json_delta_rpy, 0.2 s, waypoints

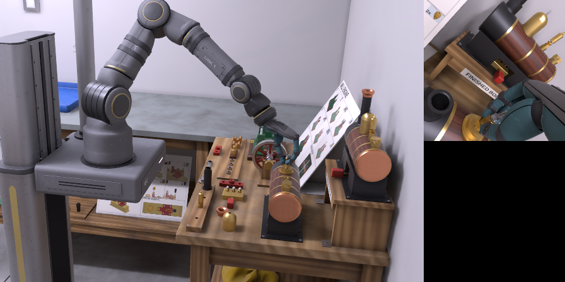R 539 28 158, 9 -6 -99, 96 -27 10, 3, tips 13 31 104, 20 48 105, 5 44 104. Base. Camera 505 -1173 636, -13 93 -34, 99 15 4

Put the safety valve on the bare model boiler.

{"arm": {"position": {"x": -0.3, "y": 1.6, "z": -1.1}, "rotation": {"roll": -0.7, "pitch": 0.2, "yaw": -19.5}, "grip": 0.00, "thumb": {"thumb_x": 2.6, "thumb_y": 10.3, "thumb_z": -3.2}, "index": {"index_x": -1.9, "index_y": -7.9, "index_z": -2.9}, "middle": {"middle_x": -0.2, "middle_y": -2.9, "middle_z": -1.1}}}
